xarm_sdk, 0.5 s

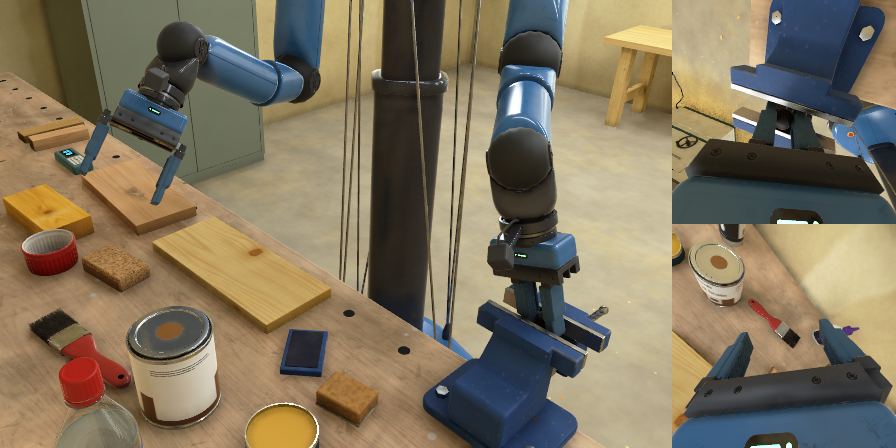R 537 -447 240, 66 -30 -69, 14 -85 51, 94. L 674 133 114, 23 23 -95, -67 -67 -32, 24. Camera 1319 -108 633, -86 -4 -50, -4 100 0
right.set_servo_cartesian([536.7, -447.2, 239.6, 143.2, -31.2, 30.8])
right.set_gripper_position(850)
left.set_servo_cartesian([674.4, 132.7, 113.9, -161.1, 0.0, -44.9])
left.set_gripper_position(217)

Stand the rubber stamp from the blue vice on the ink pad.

left.set_servo_cartesian([675.4, 131.0, 140.8, -161.1, -0.1, -44.9])
left.set_gripper_position(124)
